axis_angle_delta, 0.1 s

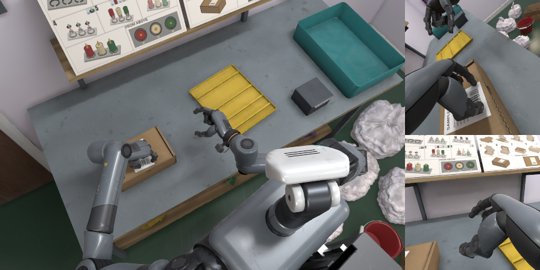R 473 -140 174, 67 41 -62, 71 -62 35, 39, tips 17 9 123, 27 84 125, 6 44 75, -13 40 67. L 508 87 88, 1 -1 -100, 13 99 -1, 21, tips 19 -21 122, 26 -74 124, 6 -44 75, -13 -41 67. Base. Camera 59 226 1189, 32 -30 -90, -64 -76 3

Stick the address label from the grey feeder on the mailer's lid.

right position: 0.2 0.0 -0.1; rotation: -0.04 1.00 0.03 0.1; gripper: 3.9; thumb: 0.0 0.0 0.0; index: 0.1 0.0 0.0; middle: 0.0 0.0 -0.1; ring: 0.0 0.0 0.0
left position: 1.8 -0.1 -0.7; rotation: 0.86 0.35 0.37 0.2; gripper: 1.4; thumb: -0.1 -0.9 -0.1; index: -0.1 0.8 -0.1; middle: 0.0 0.0 -0.2; ring: 0.0 0.0 -0.2
